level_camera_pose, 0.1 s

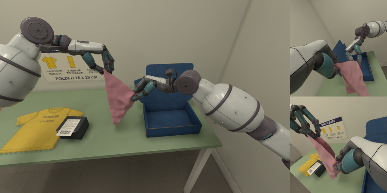R -50 341 491, -77 61 -20, -31 -9 95, 0, tips 21 49 153, 31 63 155, 5 57 152. L -163 228 512, 37 92 9, -81 37 -45, 0, tips 13 -51 151, 30 -54 152, 6 -66 156. Base. Head -5 35. Camera 1381, 0 57 82, 100 0 0
R488585373423561480469491595000t500500500i500500500m500500500 L459557378537592509419537455000t500500500i500500500m500500500 B500500500 E500500

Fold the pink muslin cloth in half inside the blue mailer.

R491584373428568485470489595000t504532486i497478490m502494496 L459559378535593513424537446000t512474490i498513493m501513494
